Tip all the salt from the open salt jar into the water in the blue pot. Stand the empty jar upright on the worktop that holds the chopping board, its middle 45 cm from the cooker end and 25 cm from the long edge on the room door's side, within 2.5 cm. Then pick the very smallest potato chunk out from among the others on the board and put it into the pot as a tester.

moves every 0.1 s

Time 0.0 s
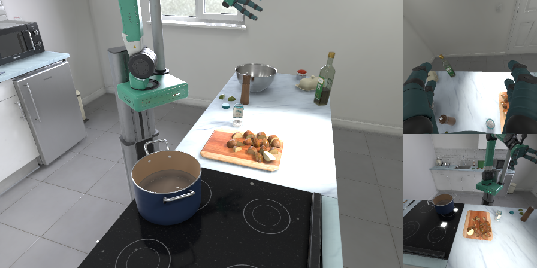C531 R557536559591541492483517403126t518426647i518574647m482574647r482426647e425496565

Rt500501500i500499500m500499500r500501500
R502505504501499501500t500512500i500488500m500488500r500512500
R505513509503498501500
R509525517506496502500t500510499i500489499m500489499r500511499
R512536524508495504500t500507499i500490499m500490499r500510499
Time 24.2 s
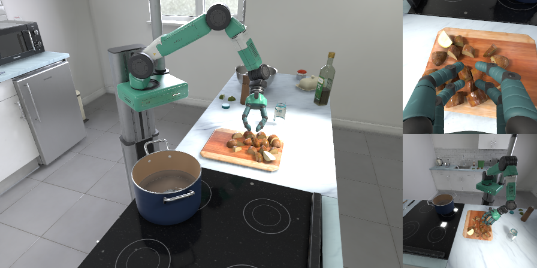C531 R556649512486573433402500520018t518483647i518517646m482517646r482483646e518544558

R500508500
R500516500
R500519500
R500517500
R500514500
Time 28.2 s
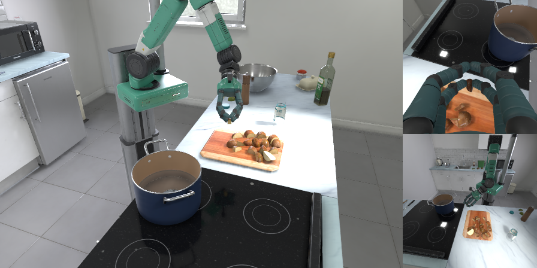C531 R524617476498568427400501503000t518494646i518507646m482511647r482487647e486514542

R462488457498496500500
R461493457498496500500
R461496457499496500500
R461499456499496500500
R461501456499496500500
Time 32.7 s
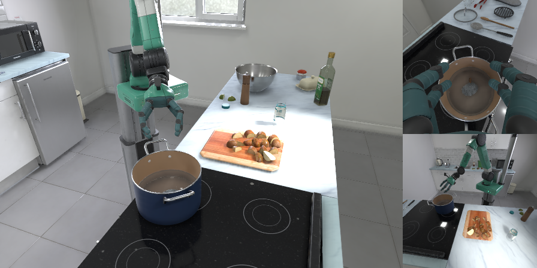C531 R471604429512561422401500484069t518457647i518542647m482543647r482457646e448507523

hold
hold
hold
hold
hold
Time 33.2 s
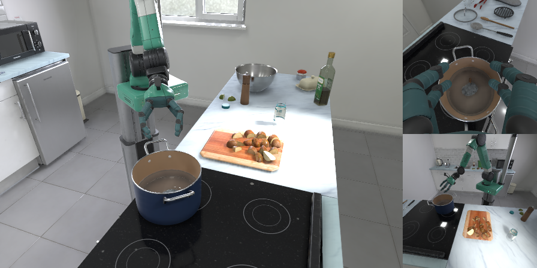C531 R471604428512561422401500484069t518457647i518542647m482543647r482457646e448507523

hold
hold
hold
hold
hold
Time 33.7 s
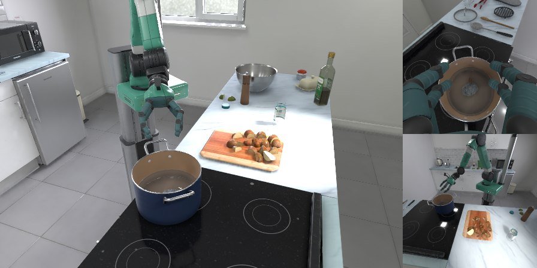C531 R471604428512562422401500484069t518457647i518542647m482543647r482457646e448507523

hold
hold
hold
hold
hold
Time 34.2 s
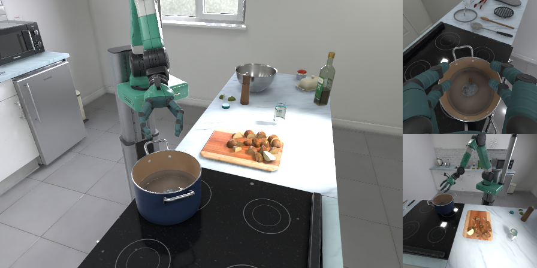C531 R471604428512562422401500484069t518457647i518542647m482543647r482457646e448507523

hold
hold
hold
hold
hold
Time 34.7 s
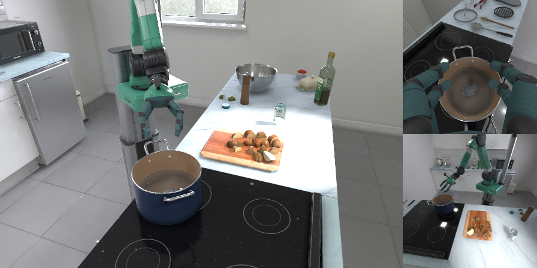C531 R471604428512561422401500484069t518457647i518542647m482543647r482457646e448507523

hold
hold
hold
hold
hold
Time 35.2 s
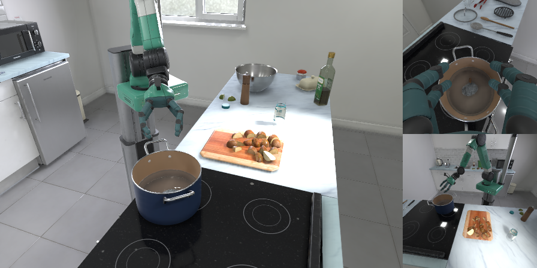C531 R471604428512561422401500484069t518457647i518542647m482543647r482457646e448507523

hold
hold
hold
hold
hold
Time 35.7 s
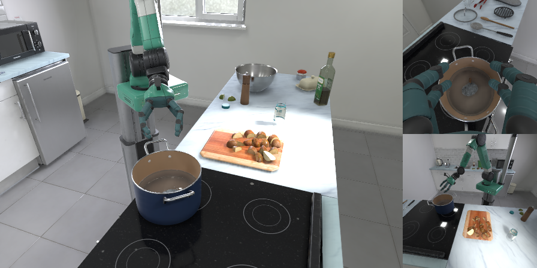C531 R471604428512561422401500484069t518457647i518542647m482543647r482457646e448507523

hold
hold
hold
hold
hold
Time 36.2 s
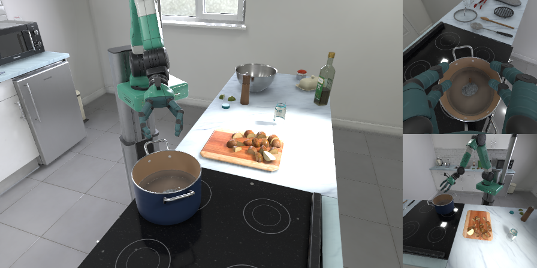C531 R471604428512561422401500484069t518457647i518542647m482543647r482457646e448507523

hold
hold
hold
hold
hold
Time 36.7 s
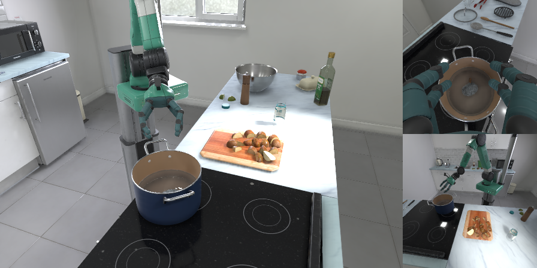C531 R471604428512561422401500484069t518457647i518542647m482543647r482457646e448507523

hold
hold
hold
hold
hold
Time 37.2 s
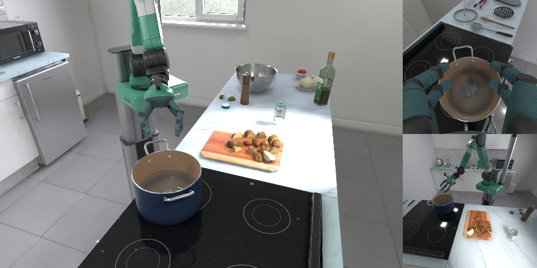C531 R471604428512561422401500484069t518457647i518542647m482543647r482457646e448507523

done
